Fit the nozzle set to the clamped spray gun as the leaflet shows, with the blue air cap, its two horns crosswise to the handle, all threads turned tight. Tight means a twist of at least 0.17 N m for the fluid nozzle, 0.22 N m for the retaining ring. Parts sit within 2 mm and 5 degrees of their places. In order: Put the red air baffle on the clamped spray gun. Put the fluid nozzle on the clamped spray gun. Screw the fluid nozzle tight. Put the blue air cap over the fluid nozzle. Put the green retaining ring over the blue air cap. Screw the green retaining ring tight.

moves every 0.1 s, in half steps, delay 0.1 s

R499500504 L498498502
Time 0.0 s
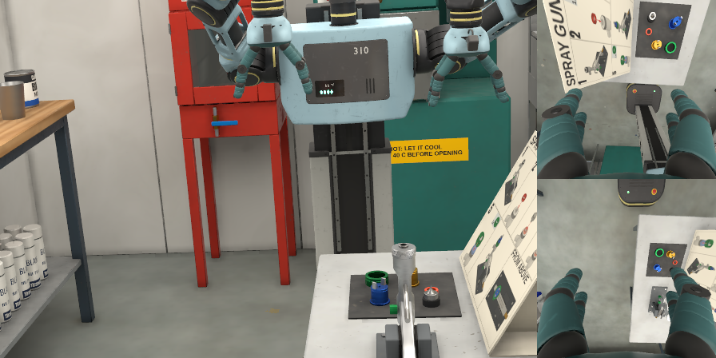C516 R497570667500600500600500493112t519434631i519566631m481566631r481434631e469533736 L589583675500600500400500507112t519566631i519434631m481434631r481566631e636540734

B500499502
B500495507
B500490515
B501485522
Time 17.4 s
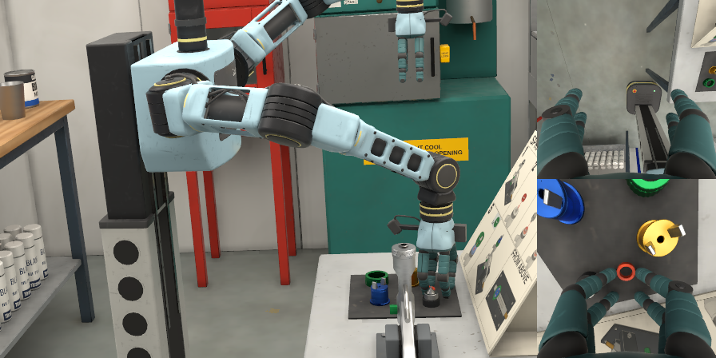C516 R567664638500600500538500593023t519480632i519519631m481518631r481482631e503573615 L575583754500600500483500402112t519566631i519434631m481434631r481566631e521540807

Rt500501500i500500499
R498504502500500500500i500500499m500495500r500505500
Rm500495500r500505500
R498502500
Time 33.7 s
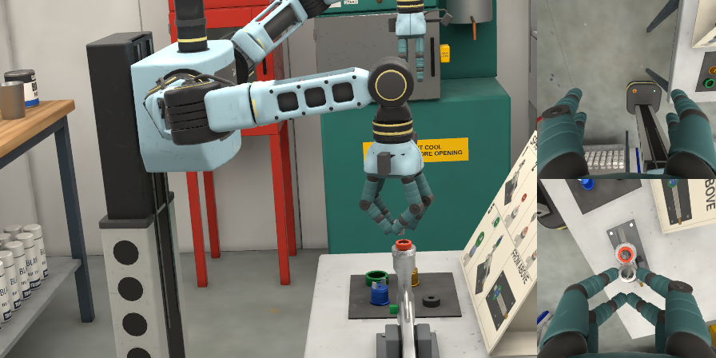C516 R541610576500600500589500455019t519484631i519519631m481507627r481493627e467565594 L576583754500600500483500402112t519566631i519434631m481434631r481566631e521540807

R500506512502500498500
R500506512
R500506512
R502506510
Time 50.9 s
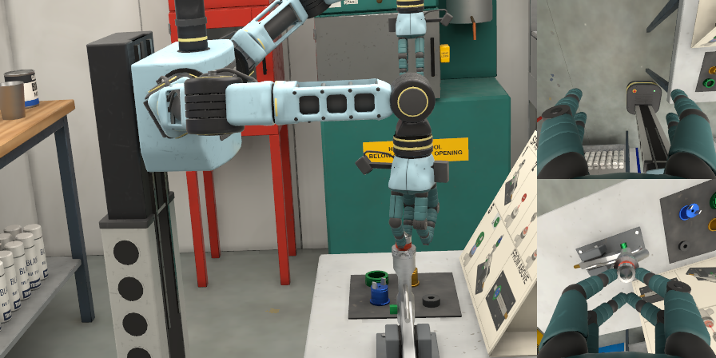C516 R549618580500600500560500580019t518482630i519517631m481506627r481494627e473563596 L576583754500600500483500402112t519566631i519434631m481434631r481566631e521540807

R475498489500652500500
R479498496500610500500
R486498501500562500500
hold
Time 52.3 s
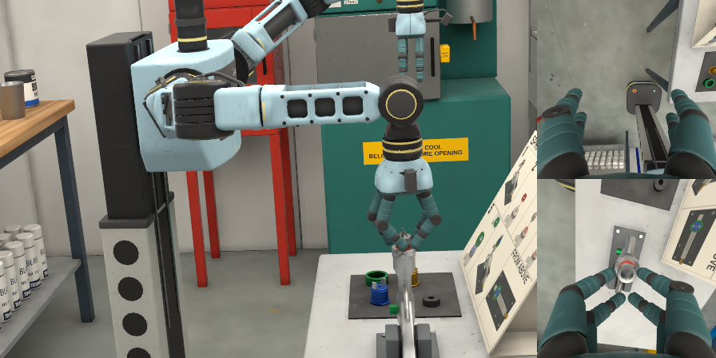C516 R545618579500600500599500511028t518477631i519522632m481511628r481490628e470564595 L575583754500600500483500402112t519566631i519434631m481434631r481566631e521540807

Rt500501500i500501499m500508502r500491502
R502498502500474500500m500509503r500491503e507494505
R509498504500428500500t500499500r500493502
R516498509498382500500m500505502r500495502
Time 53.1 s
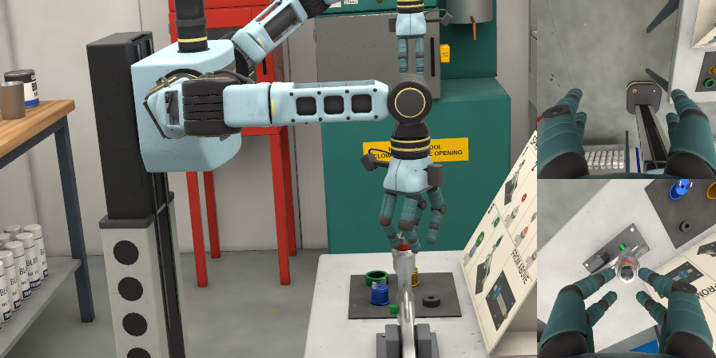C516 R549618581500600500549500587029t518478631i519523631m481522631r481478631e473563596 L576583754500600500483500402112t519566631i519434631m481434631r481566631e521540807

R502498528500342500500e504500501
R497498527500342500500e498500500
R491498526500342500500
R486498523500342500500
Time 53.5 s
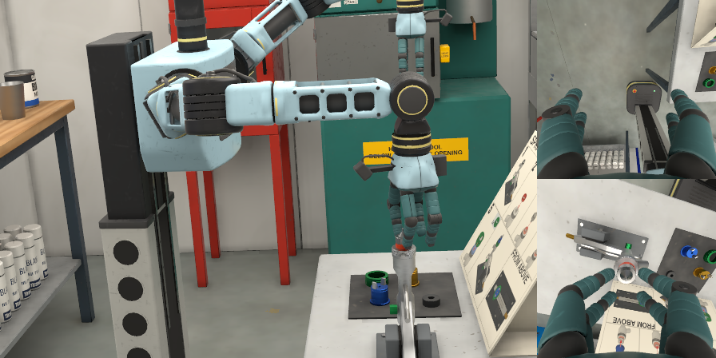C516 R549618585500600500463500593029t518478631i519523631m481522631r481478631e473563596 L576583754500600500483500402112t519566631i519434631m481434631r481566631e521540807

R482498520500342500500
R477498517500342500500
R476498511500342500500
R473498507502342500500e476506493
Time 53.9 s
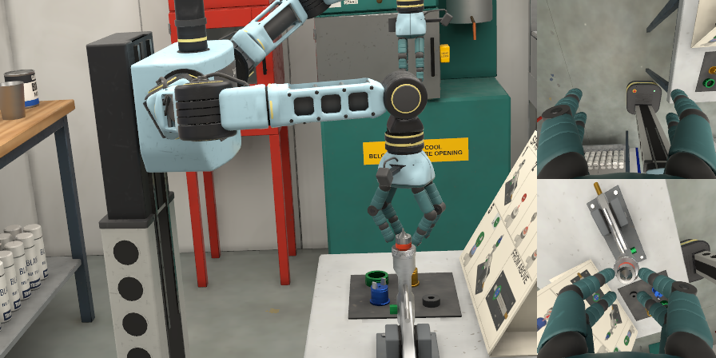C516 R546618588500600500405500531029t518478631i519523631m481522631r481478631e469565594 L576583754500600500483500402112t519566631i519434631m481434631r481566631e521540807

R474498501500342500500e478502494
R473498495500342500500
R476498491500342500500
R479498486500342500500
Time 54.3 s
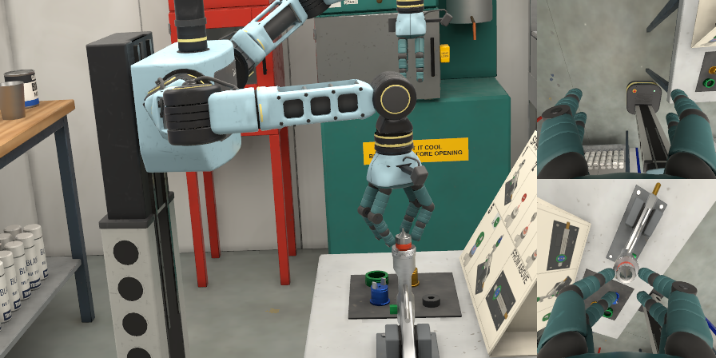C516 R542617587500600500416500446029t518478631i519523631m481522631r481478631e465566593 L576583754500600500483500402112t519566631i519434631m481434631r481566631e521540807

R482500481500342500500
R487500478500342500500
R493500477500342500500e504496501
R498498480500368500500t500504500i500496500m500495500r500505500
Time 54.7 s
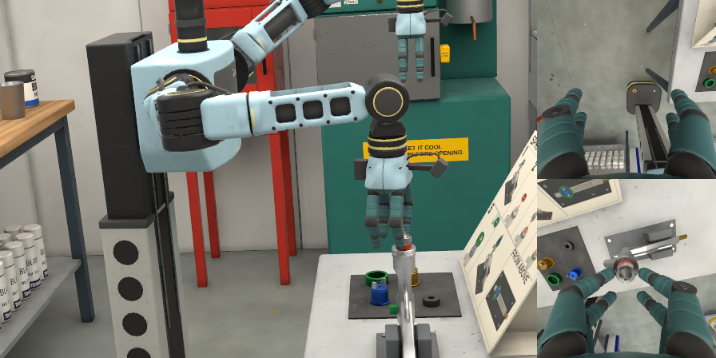C516 R540618583500600500500500400029t518478631i519523631m481522631r481478631e464567593 L575583754500600500483500402112t519566631i519434631m481434631r481566631e521540807

R500496488500416500500
Rt500504500r500505500
R498498500t500499500i500496500m500495500r500505500
Ri500496500m500497500r500503500
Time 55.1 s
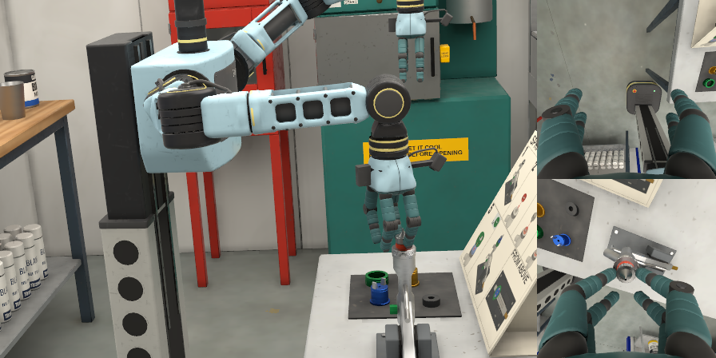C516 R540618582500600500525501403023t518480631i519519631m481518631r481483631e464566593 L576583754500600500483500402112t519566631i519434631m481434631r481566631e521540807

Rt500501500i500499500m500499500r500501500
Rt500511497i500487495m500487495r500513495
Rt500519492i500475487m500475487r500525487
Rt500523489i500468482m500470482r500530482
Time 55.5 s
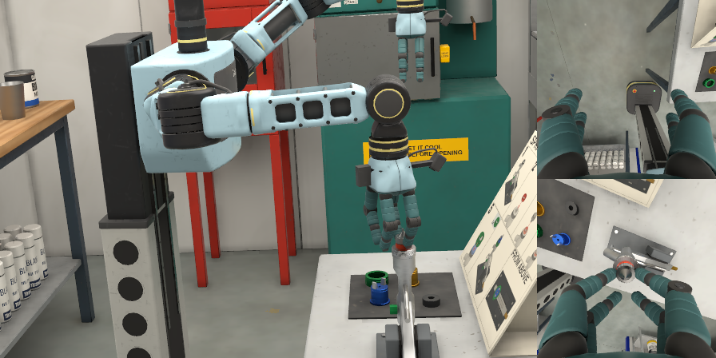C516 R540618582500600500525500403019t518482630i519517630m481507628r481493628e464566593 L576583754500600500483500402112t519566631i519434631m481434631r481566631e521540807

Rt500519491i500471485m500481488r500519488
R497496507500524500500t500522490i500467481m500479486r500521486
R496496513500568500500i500466480m500478485r500522485
R498496521500610500500t500522489
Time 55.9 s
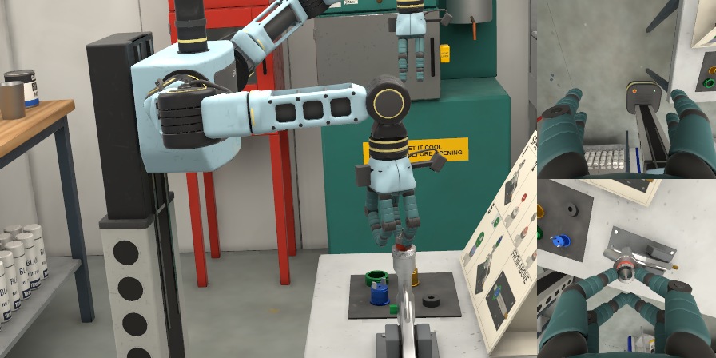C516 R540618583500600500514500401018t518483630i519517630m481505626r481495627e464566593 L576583754500600500483500402112t519566631i519434631m481434631r481566631e521540807

R501496524500636500500
R505496524500646500500
R511496522500648500500
R514496520500650500500e517490505
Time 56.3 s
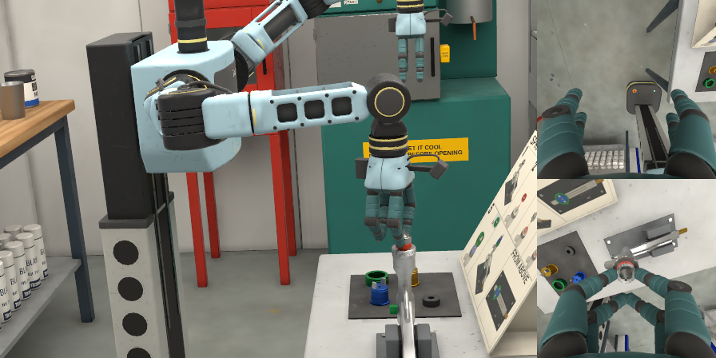C516 R541618586500600500441500420018t518483630i519517630m481505626r481495627e464567593 L576583754500600500483500402112t519566631i519434631m481434631r481566631e521540807

R517498515500650498500e522484506
R520498510498650498500e524486507
R522496506498648500500e526490509
R523496502500648500500e528494509
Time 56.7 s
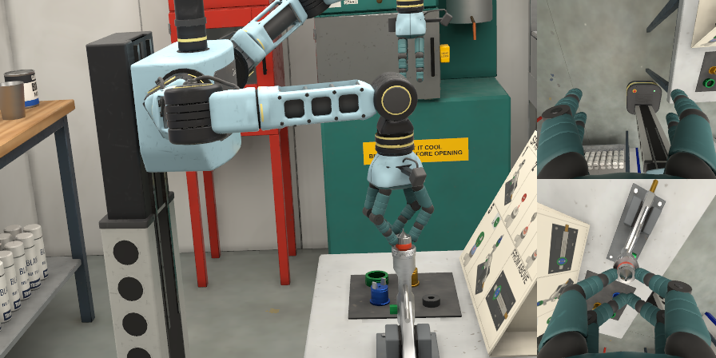C516 R544618588500600500400500490018t518483630i519517630m481505626r481495627e468565594 L575583754500600500483500402112t519566631i519434631m481434631r481566631e521540807

R522496496500648500500e524492509
R520496490500650498500e526490509
R518496486498650498500
R513496483498648500500
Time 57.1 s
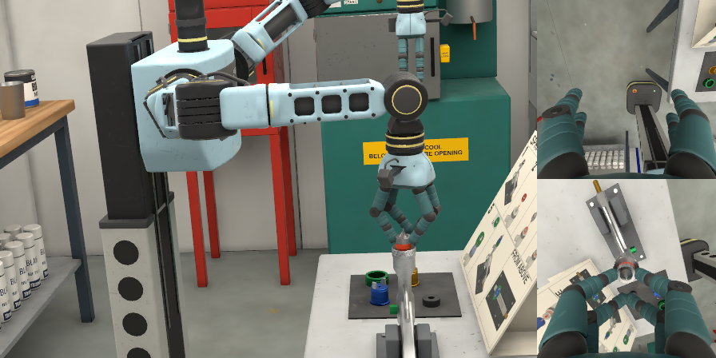C516 R548618587500600501426500567018t518483630i519517630m481505626r481495627e471564595 L576583754500600500483500402112t519566631i519434631m481434631r481566631e521540807

R508498480498648500500
R504496479500644500500
R500496480498638500500
R496496480498626500500
